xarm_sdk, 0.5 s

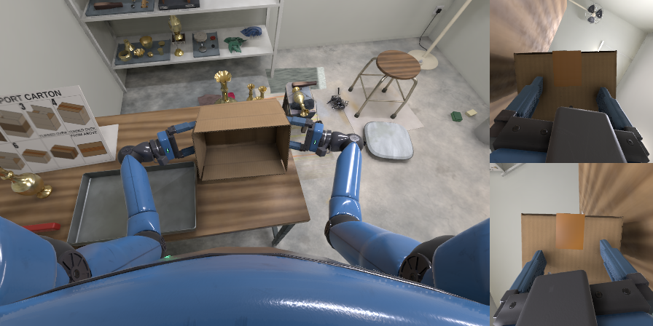R 571 -147 150, 31 94 -10, -27 -2 -96, 94. L 551 172 149, 43 -90 -10, 27 2 96, 94. Base. Head 0 62. Camera 95 0 806, 47 0 -88, 0 -100 0
right.set_servo_cartesian([570.7, -146.7, 150.3, -96.2, 14.3, -19.8])
right.set_gripper_position(850)
left.set_servo_cartesian([550.5, 172.3, 149.4, 96.2, 14.6, 26.9])
left.set_gripper_position(846)
base.move(0.0, 0.0, 0.0)
head.move(-0.1, 61.9)

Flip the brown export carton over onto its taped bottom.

right.set_servo_cartesian([582.0, -141.5, 141.2, -112.1, 37.7, -31.1])
left.set_servo_cartesian([568.5, 171.9, 140.8, 112.4, 38.2, 35.7])
